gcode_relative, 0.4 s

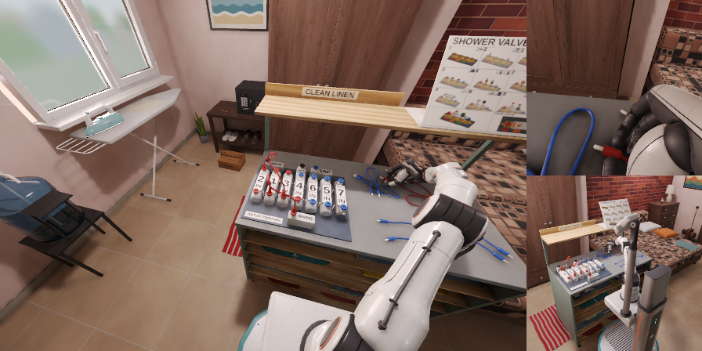R 839 -318 858, 15 42 -89, 95 -31 2, 5, tips 25 47 154, 25 85 157, 9 61 105, -14 57 94, -30 56 84. Base. Head 14 43. Camera 22 174 1541, 71 17 -69, 23 -97 0

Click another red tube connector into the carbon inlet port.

G91 G1 X-0.6 Y-0.2 Z-2.5 A0.0 B0.0 C0.0 S0.0
M100 (thumb) -0.1 -0.4 -0.2
M100 (index) 0.2 -2.8 -0.9
